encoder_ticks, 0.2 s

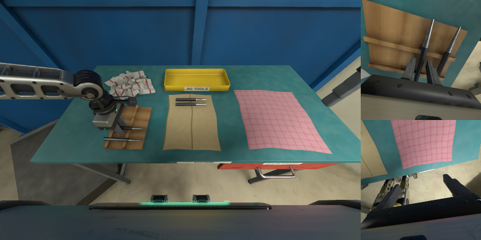R joints 20 114 -5 122 118 -91 27, 293 -380 1114, 0 0 -100, 0 -100 0, 110. L joints 102 56 -124 120 -96 66 -29, 364 235 886, 0 0 -100, -100 3 0, 28. Torso joints 436. Base. Head 0 55. Camera 112 0 1298, 57 0 -82, 0 -100 0
2273,3350,1987,3438,3388,1017,2354,110,3207,2684,634,3411,951,2794,1722,28,436,0,0,2048,2047,2674

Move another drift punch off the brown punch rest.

2273,3350,1987,3438,3388,1018,2354,110,3208,2684,634,3411,951,2794,1722,0,436,0,0,2048,2047,2673
